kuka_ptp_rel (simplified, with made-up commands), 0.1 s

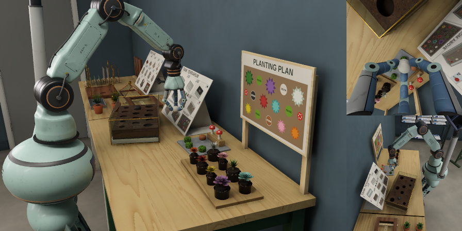R joints -16 30 97 -2 49 9, 498 145 165, 0 0 -100, 99 14 0, 25, tips 0 -21 146, 18 10 146, -18 10 146. Torso joints 317. Base. Camera 60 -1293 626, 27 91 -32, 95 -30 -4

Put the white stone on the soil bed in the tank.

PTP_REL {A1 -2.72, A2 -0.41, A3 0.83, A4 -0.58, A5 0.02, A6 5.99}
GRIP(10.8)
